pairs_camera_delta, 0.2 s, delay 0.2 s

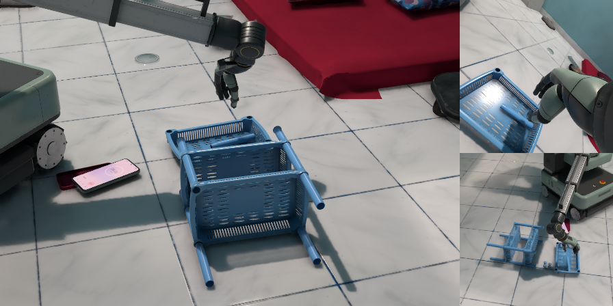R -4 -145 1885, 5 85 53, -49 -44 75, 41, tips 15 19 124, 21 74 125, 4 75 125, -12 76 122. Camera 989, -1 -86 -51

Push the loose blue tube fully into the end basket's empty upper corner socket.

position x=+1 y=+39 z=+23 grip=+1 thumb thumb_x=+0 thumb_y=+0 thumb_z=+0 index index_x=+0 index_y=+1 index_z=+0 middle middle_x=+0 middle_y=-1 middle_z=+0 ring ring_x=+0 ring_y=+0 ring_z=+0
